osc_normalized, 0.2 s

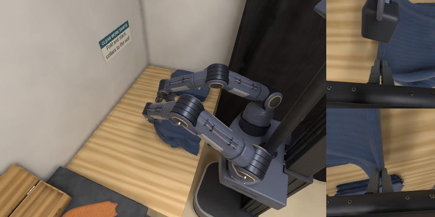R 604 -122 138, 16 -39 -91, 99 9 13, 5. L 588 53 138, 16 -44 -88, -99 -9 -14, 3. Base. Camera 195 613 980, 35 -58 -74, -88 -48 -5

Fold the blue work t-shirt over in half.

[0.117, 0.014, -0.122, -0.006, -0.011, -0.003, 0.99, 0.116, 0.009, -0.117, -0.005, -0.013, -0.002, 1.00, 0.000, 0.000, 0.000]
